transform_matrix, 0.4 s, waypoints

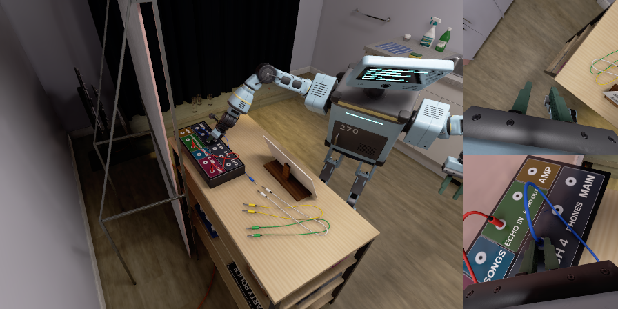R 436 -730 92, 12 -59 -80, -98 -22 1, 13. L 446 375 354, 26 0 -97, 0 -100 0, 33. Base. Camera 1395 110 1086, -61 -43 -66, -58 82 0
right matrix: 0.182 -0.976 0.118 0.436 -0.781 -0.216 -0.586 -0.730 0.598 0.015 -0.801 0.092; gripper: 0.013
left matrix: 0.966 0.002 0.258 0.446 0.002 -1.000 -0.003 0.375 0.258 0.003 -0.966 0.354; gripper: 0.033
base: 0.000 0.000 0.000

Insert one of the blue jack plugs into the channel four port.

right matrix: 0.187 -0.976 0.110 0.437 -0.795 -0.216 -0.567 -0.732 0.577 0.018 -0.817 0.094; gripper: 0.000
left matrix: 0.965 0.006 0.261 0.448 0.006 -1.000 0.002 0.374 0.261 -0.001 -0.965 0.355
